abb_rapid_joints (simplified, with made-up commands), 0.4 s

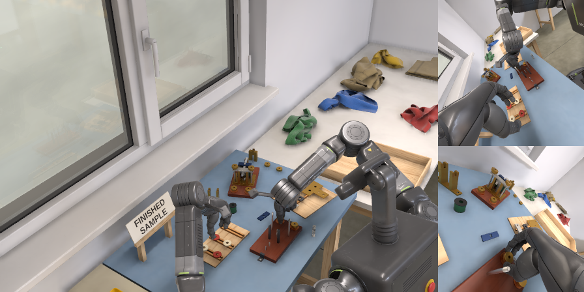R joints 127 11 -107 106 88 -102 140, 474 -48 38, 1 -1 -100, 63 -78 1, 18, tips 13 29 124, 24 63 125, 6 62 125, -10 41 62, -21 39 56. L joints 107 60 -57 97 119 -95 -27, 452 256 190, 0 0 -100, -25 97 0, 39, tips 15 -20 125, 24 -74 125, 7 -74 126, -10 -40 66, -22 -39 59. Torso joints 158. Base. Camera -361 931 1167, 64 -54 -54, -67 -75 -4
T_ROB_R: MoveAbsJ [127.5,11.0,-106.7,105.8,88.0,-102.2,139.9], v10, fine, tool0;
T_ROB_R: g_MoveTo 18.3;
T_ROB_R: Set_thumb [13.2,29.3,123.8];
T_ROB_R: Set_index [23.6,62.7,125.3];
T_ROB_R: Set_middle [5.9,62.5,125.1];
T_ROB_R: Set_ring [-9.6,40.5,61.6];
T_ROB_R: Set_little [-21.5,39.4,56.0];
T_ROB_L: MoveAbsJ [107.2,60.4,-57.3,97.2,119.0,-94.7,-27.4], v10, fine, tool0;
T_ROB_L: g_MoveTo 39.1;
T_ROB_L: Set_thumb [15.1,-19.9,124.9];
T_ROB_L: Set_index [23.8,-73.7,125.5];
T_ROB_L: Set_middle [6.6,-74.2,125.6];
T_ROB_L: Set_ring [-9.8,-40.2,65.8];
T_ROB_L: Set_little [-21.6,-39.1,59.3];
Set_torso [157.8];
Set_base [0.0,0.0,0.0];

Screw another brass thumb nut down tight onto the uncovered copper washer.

T_ROB_R: MoveAbsJ [127.3,11.0,-107.6,106.0,87.2,-101.1,139.5], v10, fine, tool0;
T_ROB_R: g_MoveTo 25.3;
T_ROB_R: Set_thumb [14.2,25.2,123.9];
T_ROB_R: Set_index [23.7,66.2,125.1];
T_ROB_R: Set_middle [5.9,66.3,125.1];
T_ROB_R: Set_ring [-9.6,40.6,63.1];
T_ROB_R: Set_little [-21.5,39.5,57.5];
T_ROB_L: MoveAbsJ [106.8,60.5,-57.5,97.3,119.0,-94.5,-27.5], v10, fine, tool0;
T_ROB_L: g_MoveTo 39.2;
T_ROB_L: Set_thumb [14.9,-19.9,125.0];
T_ROB_L: Set_index [23.8,-73.8,125.5];
T_ROB_L: Set_ring [-9.8,-40.1,65.2];
T_ROB_L: Set_little [-21.5,-39.3,59.5];
Set_torso [159.9];
Set_base [0.0,0.1,0.0];
